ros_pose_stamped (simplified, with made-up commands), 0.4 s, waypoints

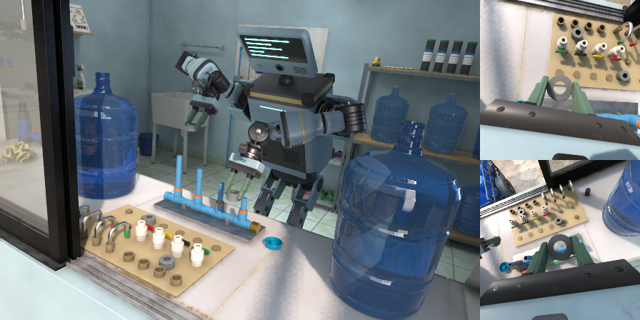R 549 -124 343, 64 0 -77, -1 -100 0, 45. L 658 181 191, 50 -1 -87, 1 -100 2, 45. Base. Camera 1465 776 608, -78 -56 -29, -61 79 10
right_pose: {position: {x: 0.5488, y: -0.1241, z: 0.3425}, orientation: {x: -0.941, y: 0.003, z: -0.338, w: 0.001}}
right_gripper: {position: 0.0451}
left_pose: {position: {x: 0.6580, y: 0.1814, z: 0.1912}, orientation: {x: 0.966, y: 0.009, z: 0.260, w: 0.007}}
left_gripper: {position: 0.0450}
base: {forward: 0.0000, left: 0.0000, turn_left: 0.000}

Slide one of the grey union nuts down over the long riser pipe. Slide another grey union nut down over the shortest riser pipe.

right_pose: {position: {x: 0.5494, y: -0.1250, z: 0.3423}, orientation: {x: -0.941, y: 0.003, z: -0.338, w: 0.002}}
right_gripper: {position: 0.0355}
left_pose: {position: {x: 0.6587, y: 0.1808, z: 0.1909}, orientation: {x: 0.966, y: 0.009, z: 0.259, w: 0.006}}
left_gripper: {position: 0.0353}
base: {forward: -0.0459, left: -0.0227, turn_left: 0.124}
